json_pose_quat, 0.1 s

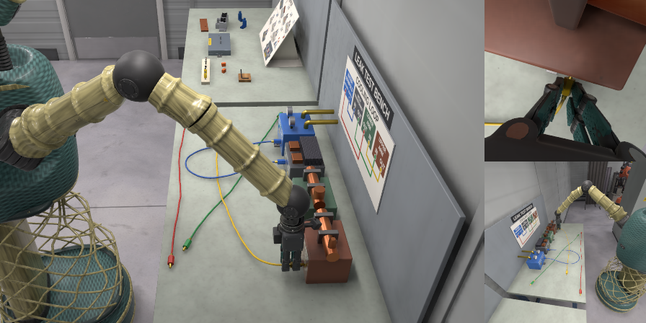R 741 -675 904, 4 -1 -100, -25 -97 0, 17. Base. Camera 337 -1465 1938, 25 75 -61, 95 -30 1
{"arm": {"position": [0.741, -0.675, 0.904], "rotation": [0.001, 0.992, -0.128, 0.022], "gripper": 0.017}, "base": [0.000, 0.000, 0.000]}

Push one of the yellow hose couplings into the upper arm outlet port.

{"arm": {"position": [0.744, -0.674, 0.903], "rotation": [0.002, 0.992, -0.127, 0.025], "gripper": 0.000}}
